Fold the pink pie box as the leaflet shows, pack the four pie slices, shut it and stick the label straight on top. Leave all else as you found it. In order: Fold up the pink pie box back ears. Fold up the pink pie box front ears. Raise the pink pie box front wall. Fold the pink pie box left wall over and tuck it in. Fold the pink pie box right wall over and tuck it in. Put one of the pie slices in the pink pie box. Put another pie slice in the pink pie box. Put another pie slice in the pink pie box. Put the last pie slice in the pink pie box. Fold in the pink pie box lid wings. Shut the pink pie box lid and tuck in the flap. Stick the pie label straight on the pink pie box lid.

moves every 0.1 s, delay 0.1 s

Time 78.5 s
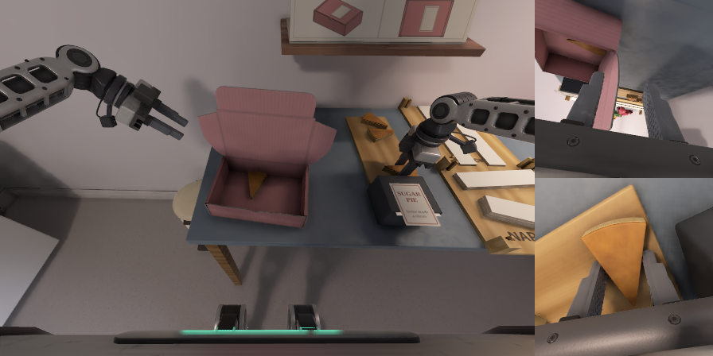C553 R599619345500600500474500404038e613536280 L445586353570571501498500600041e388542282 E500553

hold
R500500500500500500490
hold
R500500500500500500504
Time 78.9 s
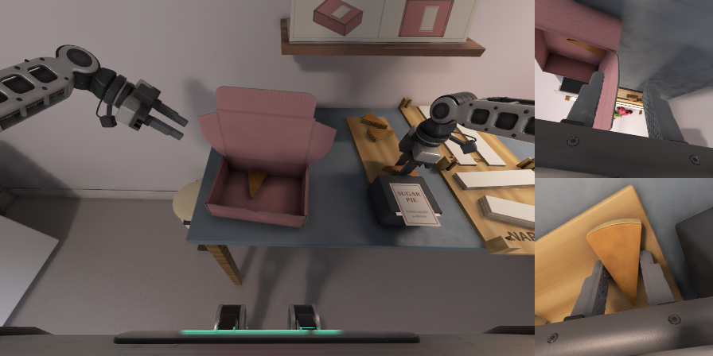C553 R599619345500600500474500404033e613536280 L445586353570571501498500600041e388542282 E500553

hold
hold
R500500500500500500497
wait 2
R500500500500500500496
R500500500500500500509
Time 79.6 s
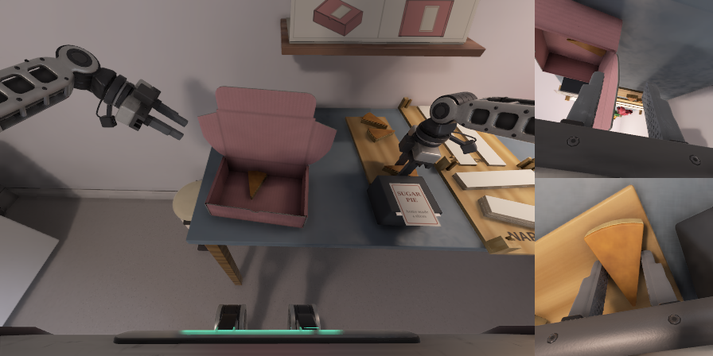C553 R599619345500600500474500404036e613536280 L445586353570571501498500600041e388542282 E500553

R500500500500500500497
R500500500500500500496
R500500500500500500509
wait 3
R500500500500500500496
R500500500500500500509
hold
R500500500500500500497
R500500500500500500509
R500500500500500500509
hold
hold
R500500500500500500509
R500500500500500500509
R500500500500500500509
R500500500500500500509
R500500500500500500509
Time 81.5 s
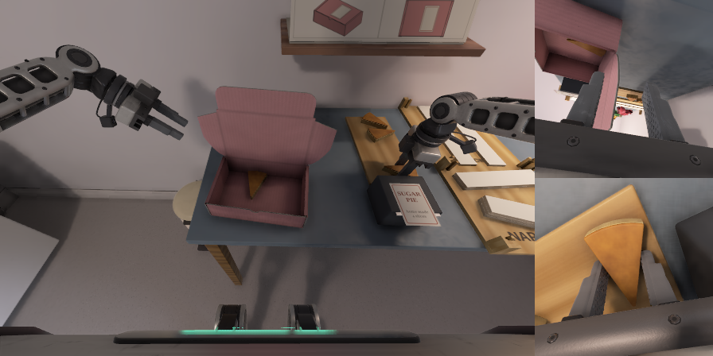C553 R599619345500600500474500404036e613536280 L445586353570571501498500600041e388542282 E500553

R500500500500500500509
R500498500500500500509
R500486500
R498472501500502500509
R489461502500507500500
R478458500500513500509
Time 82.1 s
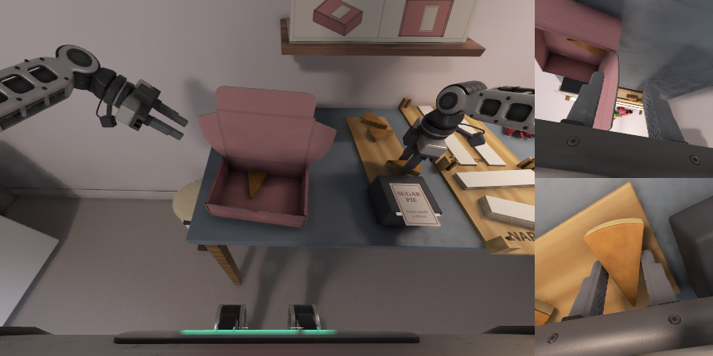C553 R599611345500600500471500404036e614533279 L445585353570571501498500600041e388542282 E500553

R466468491500516500500
R458482479500517500509e503489496 Le500500500
R454493473500517500500e502492497
R452499472499517501500e500497500
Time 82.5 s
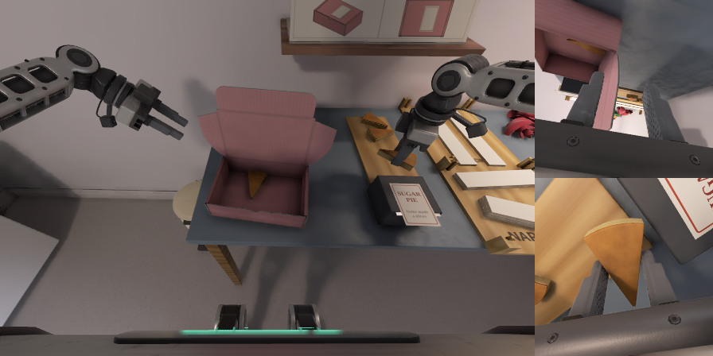C553 R583600339500600501450501414036e616528277 L445586353570571501498500600041e388542282 E500553

R452502472499517501509e496498505
R452503472499517500500
R452502472500517500500
R452502473500517501500
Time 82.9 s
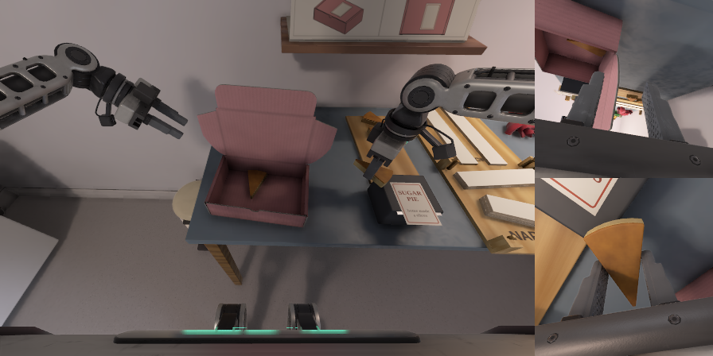C553 R562600327500600500430500429036e614526279 L445585353570571501498500600041e388541282 E500553

R450502476500517501500
R448502481499518500500
R447501487499518500509
R446501493500518501500e461501531
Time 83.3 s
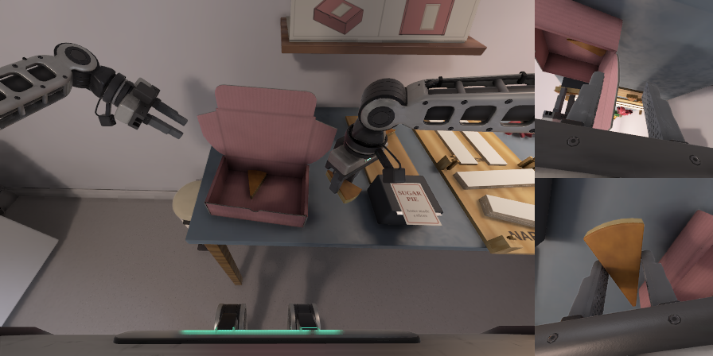C553 R541600318501600500414500449036e606527288 L445585353570571501498500600041e388541282 E500553

R445500500500518501500
R445500506500517500500
R445500509500517500500
R446500510500517501500
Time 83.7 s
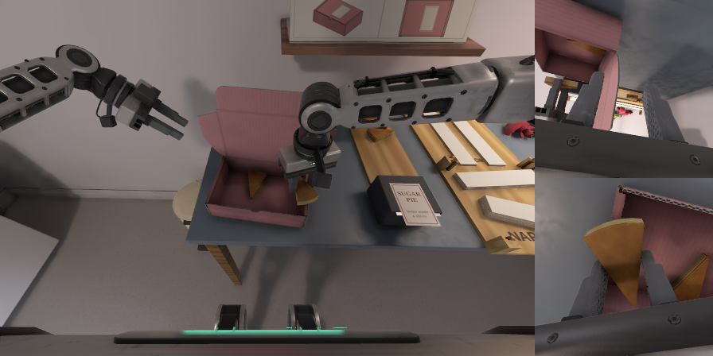C553 R517601318501600500404500473036e587529301 L445585353570571501498500600041e388542282 E500553

R446500509500517501500e448504515
R446500510501516500500e447502511
R445499510501516500500e446503507
R448502509500516501500e450507502
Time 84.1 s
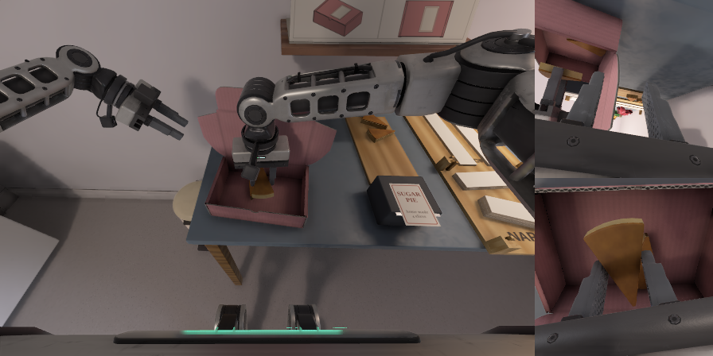C553 R493602323501600500400501498036e565531308 L445586353570571501498500600041e388541282 E500553

R459513508500513501500e457512499
R472527506501509500500
R487535503
R496534502
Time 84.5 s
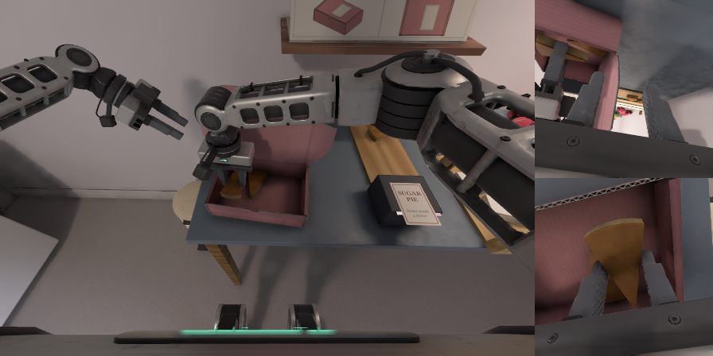C553 R477609325501600500401501515036e546536308 L445585353570571501498500600041e388541282 E500553

R501530500500500501500
R501523500
R501513501
hold
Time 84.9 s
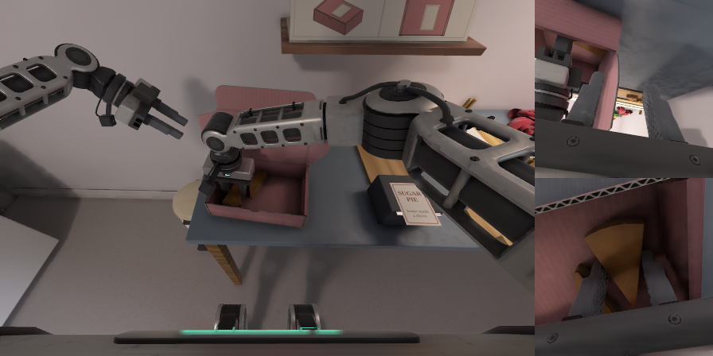C553 R477621325500600500401500515036e543543306 L445585353570571501498500600041e388541282 E500553

R500500500500500500509
hold
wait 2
R500500500500500500517
hold
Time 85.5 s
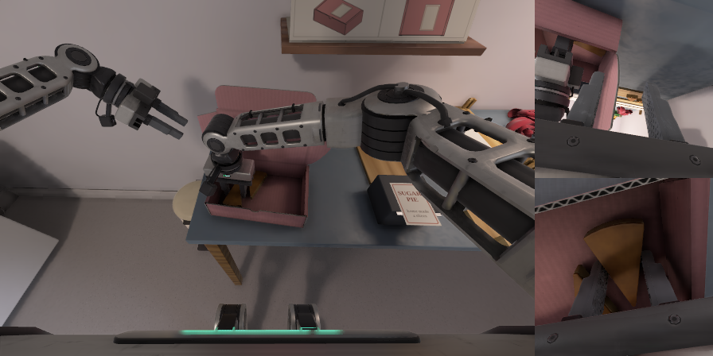C553 R477621326500600500401500515051e543544306 L445585353570571501498500600041e388541282 E500553

hold
hold
R500492500
R500478500e503485503
R502464500502500500500e506475505
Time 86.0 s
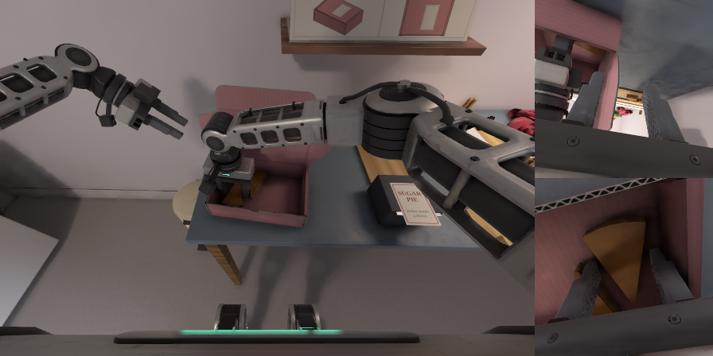C553 R477618325500600500401500515053e543544306 L445585353570571501498500600041e388541282 E500553

R504454501505500499500
R516459499507500499500
R535477496508500499500
R551492494507500498500
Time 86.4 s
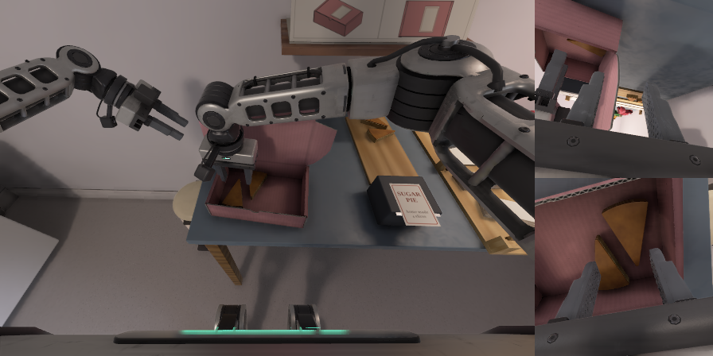C553 R482602325501600508401499515053e549533308 L445586353570571501498500600041e388542282 E500553

R555499493506500498500e550488497
R555500493506500499500e549488492
R555501493507500499500e548489489
R555501493507501498500e550493485
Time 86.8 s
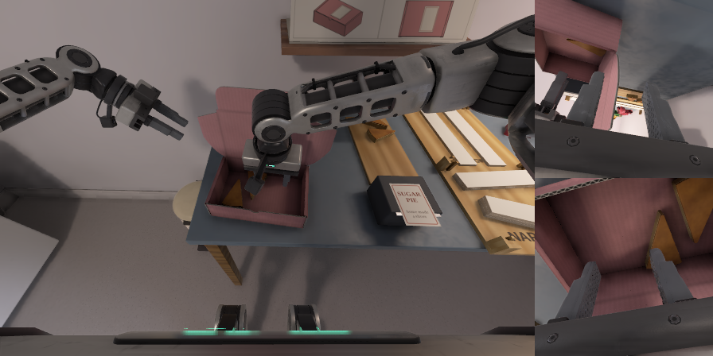C553 R505600322502598518401500515053e570526307 L445585353570571501498500600041e388541282 E500553

R554499493507500498500e549495481
R554501493506500498500e547497477
R554500495506500499500e549496471
R554501500507500499500e546498467
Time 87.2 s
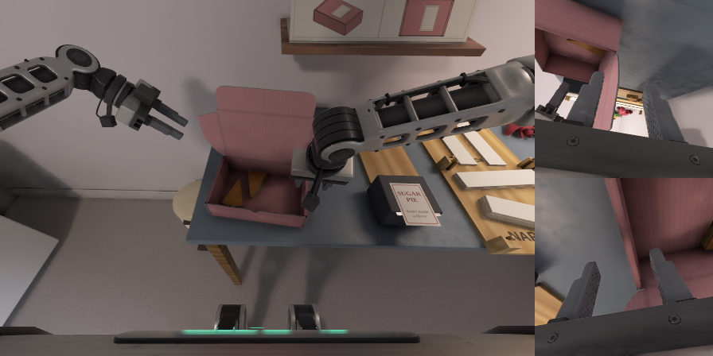C553 R529601319504596529401500515053e592524299 L445585353570571501498500600041e388542282 E500553

R554501509508500498500e543500464
R550501520508500498500e535500466
R545502530507501498500
R539503538507501498500
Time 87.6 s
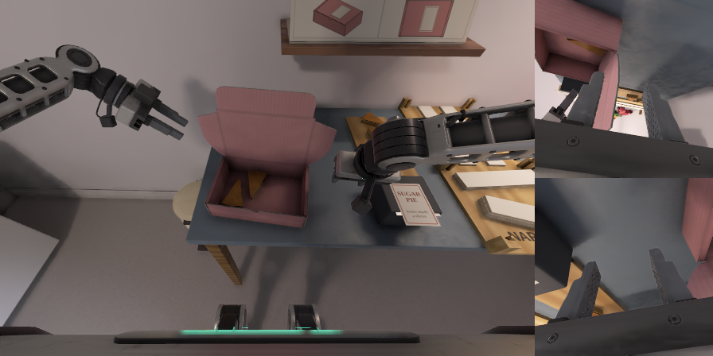C553 R551602325506592539401500515053e610524284 L445585353570571501498500600041e388542282 E500553

R534504544507500499500
R532504546507500499500
R532503547508500499500e501501499
R531503547508500499500
